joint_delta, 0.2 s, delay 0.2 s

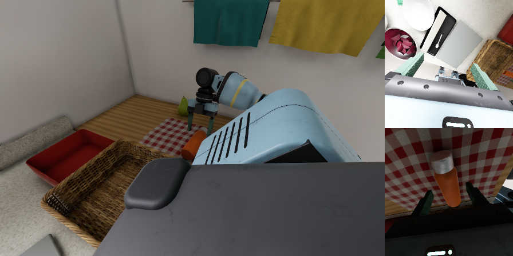R joints -29 66 63 93 95 -105 84, 256 -622 971, 4 33 -94, -99 14 1, 76. L joints 153 16 -95 60 124 -115 50, 484 123 1354, 0 0 -100, 0 -100 0, 110. Torso joints 458. Base. Head -72 36. Camera 109 -83 1390, 25 -77 -59, -95 -31 0

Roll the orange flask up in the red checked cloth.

R391451609619475498542487 L503500501498500498500500 T499 B500500500
